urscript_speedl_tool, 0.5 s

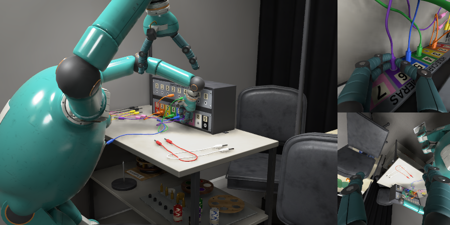R -3 98 959, 16 94 31, -96 7 27, 126, tips 0 -75 146, 12 74 147, -12 74 147. L 68 445 1752, -27 82 50, -40 -57 72, 6, tips 0 11 144, 12 -12 146, -12 -12 146. Base. Camera 490, 0 23 97, 100 0 0

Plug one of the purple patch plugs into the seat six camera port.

speedl(in_tool([0.000, 0.000, 0.000, 0.00, 0.00, 0.00]), a=5) # right
rq_move(0) # right
set_thumb([0.000, 0.000, 0.000]) # right
set_index([0.000, 0.000, 0.000]) # right
set_middle([0.000, 0.000, 0.000]) # right
speedl(in_tool([0.000, 0.000, 0.000, 0.00, 0.00, 0.00]), a=5) # left
rq_move(211) # left
set_thumb([0.000, 0.061, 0.024]) # left
set_index([0.000, -0.045, 0.016]) # left
set_middle([0.000, -0.048, 0.016]) # left
set_base([0.000, 0.000, 0.000])
